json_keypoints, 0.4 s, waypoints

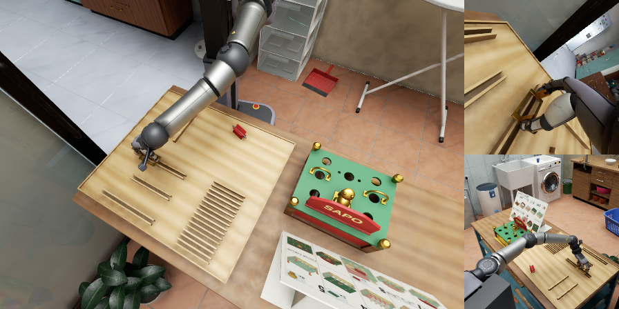R -194 -660 49, 0 0 -100, -96 27 0, 64, tips 13 1 105, 20 77 106, 5 77 105, -8 34 55. Base. Camera 202 -961 748, -14 46 -88, 97 24 -3
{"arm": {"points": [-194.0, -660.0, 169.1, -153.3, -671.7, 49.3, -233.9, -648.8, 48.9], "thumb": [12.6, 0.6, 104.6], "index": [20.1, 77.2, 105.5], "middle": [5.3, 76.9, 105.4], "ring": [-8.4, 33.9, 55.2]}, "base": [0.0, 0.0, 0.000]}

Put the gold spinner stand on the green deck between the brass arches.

{"arm": {"points": [-194.5, -660.0, 169.8, -161.9, -669.4, 50.0, -226.2, -651.2, 49.7], "thumb": [12.6, 15.6, 104.5], "index": [19.1, 70.2, 105.5], "middle": [5.3, 68.9, 104.4], "ring": [-8.4, 34.0, 50.7]}}
